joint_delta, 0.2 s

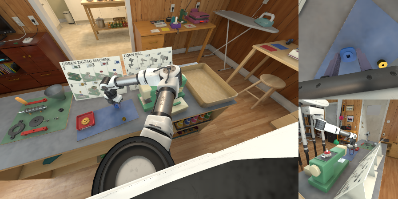R joints 40 94 -108 107 -92 72 -76, 707 92 45, 0 0 -100, -61 -79 -1, 41. Torso joints 648. Base. Camera 241 -21 671, 57 -17 -80, -29 -96 0

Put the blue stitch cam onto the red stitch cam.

R521539543518548531487491 B500500500
